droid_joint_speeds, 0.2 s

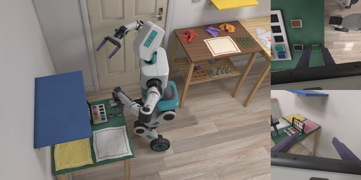R joints 106 79 -70 134 -81 46 -161, 434 -134 1081, 63 68 -38, 73 -68 0, 128. L joints -38 114 43 133 105 -79 -16, 320 281 820, 0 0 -100, -96 -29 0, 37. Torso joints 206. Base. Camera 263 1407 2419, -4 -65 -76, -100 5 1

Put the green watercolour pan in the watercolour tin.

[0.00, 0.00, 0.00, 0.00, 0.00, 0.00, 0.00, 0.00, 0.00, 0.00, 0.00, 0.00, 0.01, -0.01, 0.00, 0.73, 0.000, 0.000, 0.000, 0.00]
